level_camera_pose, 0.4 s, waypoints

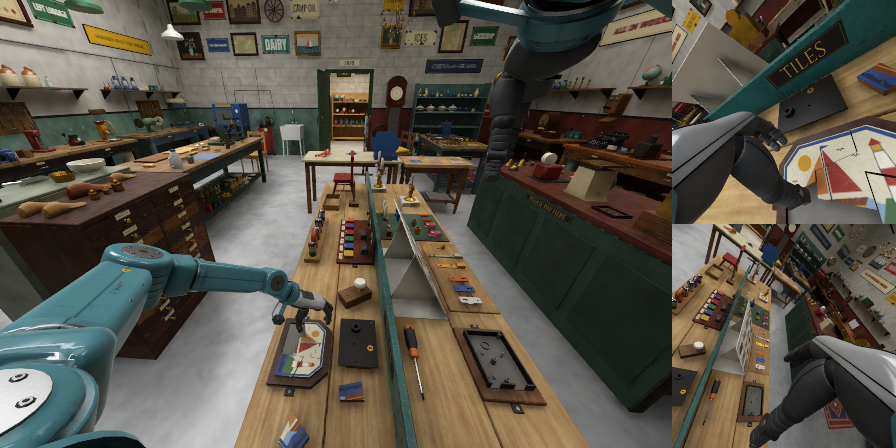R 209 74 313, 0 100 0, 55 0 84, 96, tips 15 -12 123, 21 106 124, 4 106 125. L -67 611 496, -1 100 0, -92 0 -38, 70, tips 15 -5 125, 21 -90 126, 4 -89 126. Base. Camera 663, 0 47 88, 100 0 0
R552519328500600500555500584096t500500500i500500500m500500500 L483653374499600500408500462070t500500500i500500500m500500500 B500500500

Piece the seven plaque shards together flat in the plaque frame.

L483651362500600500400500507083t500507500i500493500m500494500
